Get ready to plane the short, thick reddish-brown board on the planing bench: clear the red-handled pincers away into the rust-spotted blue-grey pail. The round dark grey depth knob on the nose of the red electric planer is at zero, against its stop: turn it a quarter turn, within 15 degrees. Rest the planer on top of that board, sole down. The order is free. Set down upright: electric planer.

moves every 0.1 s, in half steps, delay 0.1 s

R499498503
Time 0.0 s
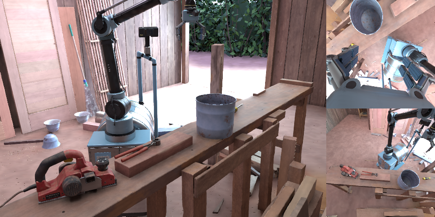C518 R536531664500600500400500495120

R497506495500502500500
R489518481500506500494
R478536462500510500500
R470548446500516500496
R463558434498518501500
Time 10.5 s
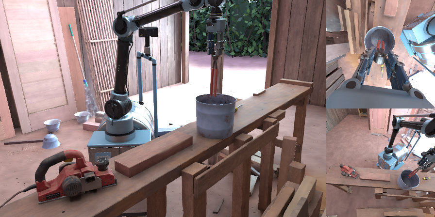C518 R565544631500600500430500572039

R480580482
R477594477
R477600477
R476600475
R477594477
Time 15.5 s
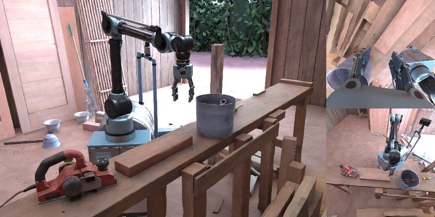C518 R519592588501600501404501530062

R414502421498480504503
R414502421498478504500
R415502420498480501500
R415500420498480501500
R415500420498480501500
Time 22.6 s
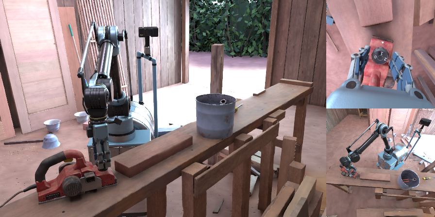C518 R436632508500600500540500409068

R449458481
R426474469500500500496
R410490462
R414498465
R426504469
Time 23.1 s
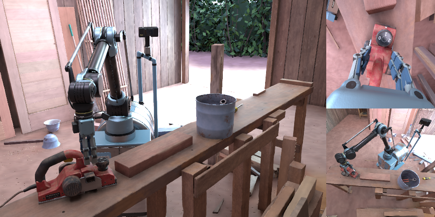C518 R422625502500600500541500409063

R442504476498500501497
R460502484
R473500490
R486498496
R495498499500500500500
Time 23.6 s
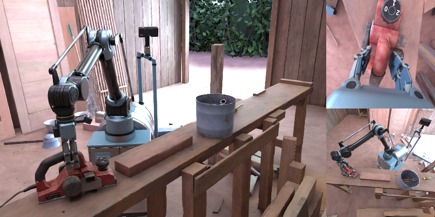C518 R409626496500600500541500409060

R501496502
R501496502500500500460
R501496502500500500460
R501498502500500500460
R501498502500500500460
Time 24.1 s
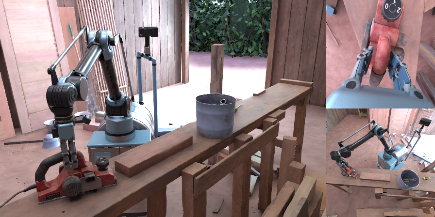C518 R408626496500600500541500409040

hold
hold
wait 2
R501484502
R501470502
R499446503
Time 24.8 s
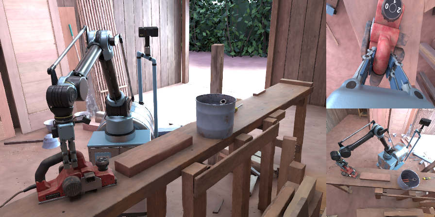C518 R408626496500600500541500409032

R501422506
R509404511
R522386522499498498500
R550404545499494498500
R573438568502488499500
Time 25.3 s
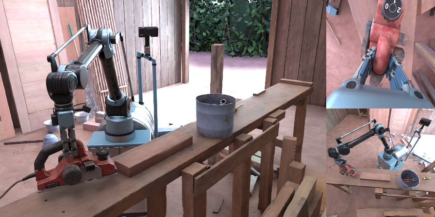C518 R410612497499600500541500409032

R590472577502486499500
R594476579501486497500
R594476579501488497500
R591476579501486497500
R591478579501484497500
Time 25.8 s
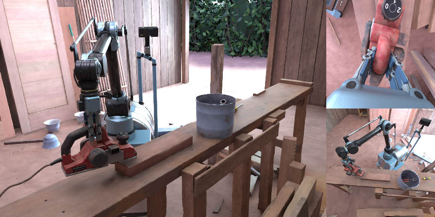C518 R431607515499600499551500414032

R591478579501484497500
R591478579503486498500
R591478579501486497500
R591478579501486497500
R591478579502486496500
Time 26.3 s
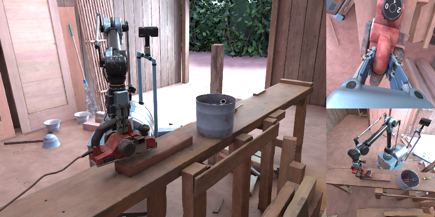C518 R453607534499600499562500422032

R586478575503486498500
R583478569502486496500
R571478560501488497500
R561480552501490497500
R546480542502492499500
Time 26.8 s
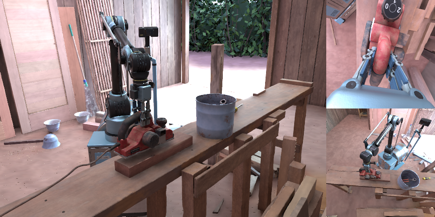C518 R475606551499600499571500430032

R538480533503494498500
R526480524502494496500
R517480518
hold
R503480505
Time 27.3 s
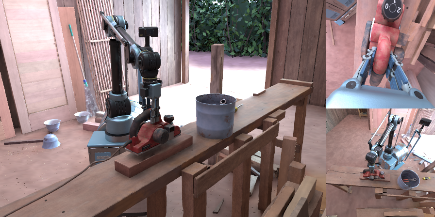C518 R483606559500600499575500433032

hold
hold
hold
hold
hold
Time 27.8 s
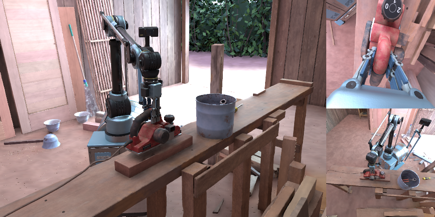C518 R484606559499600499574500433032

R500478504
hold
hold
hold
hold
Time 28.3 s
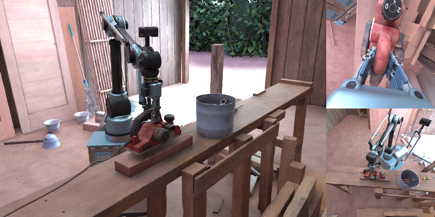C518 R484606559499600499574500433032

hold
R500490504
R500498504
R500506504
R499504503
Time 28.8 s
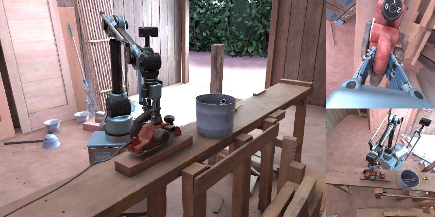C518 R484608559499600499574500433032

R499502503
R499498503
R502492503
R502488503
hold
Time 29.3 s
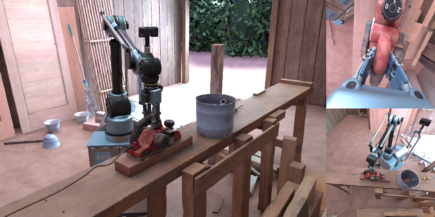C518 R484613559499600499574500433032

R499482503
hold
hold
R500498504500500500537
hold
hold
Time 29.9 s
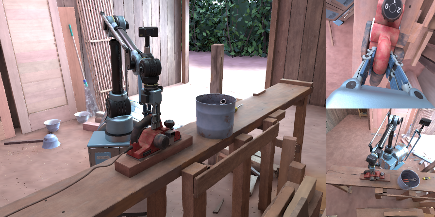C518 R484613559499600500574500433037

hold
hold
hold
R501490502
R501472502
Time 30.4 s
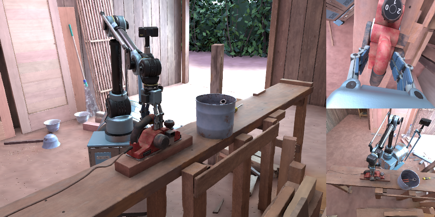C518 R484613559500600500574500433070

R499450503500500500506
R499430503
R499418503499500498510
R499410503
R499412503500500500500
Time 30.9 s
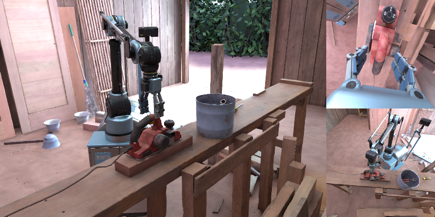C518 R484598559500600500574500433080

R501420502
R501432502500500500504
R499446503
R499460503
R499472503
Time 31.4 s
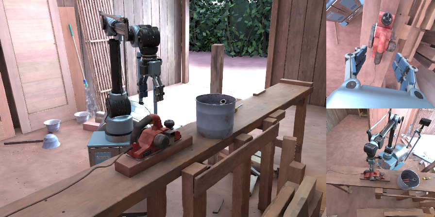C518 R484581559500600500574500433084

R501482502
hold
hold
hold
hold
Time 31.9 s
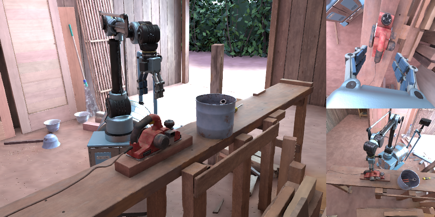C518 R484578559500600500574500433084

hold
hold
hold
hold
hold
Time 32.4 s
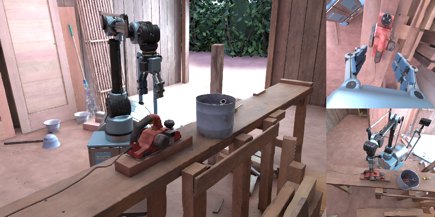C518 R484579559500600500574500433084

done
